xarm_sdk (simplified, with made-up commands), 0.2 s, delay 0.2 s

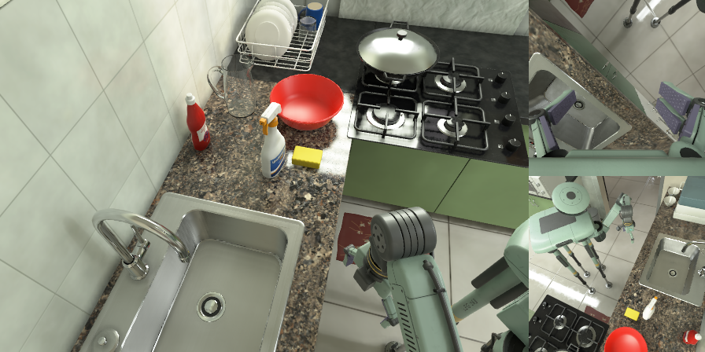R 433 -260 1059, 0 -1 -100, 0 100 -1, 120. Camera 701 -143 1764, -26 -54 -80, -87 49 -4
arm.set_servo_cartesian([433.5, -259.6, 1058.6, -179.7, -0.1, 180.0])
arm.set_gripper_position(850)

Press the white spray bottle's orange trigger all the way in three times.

arm.set_servo_cartesian([434.7, -263.7, 1057.5, -179.3, 1.9, 176.5])
arm.set_gripper_position(828)
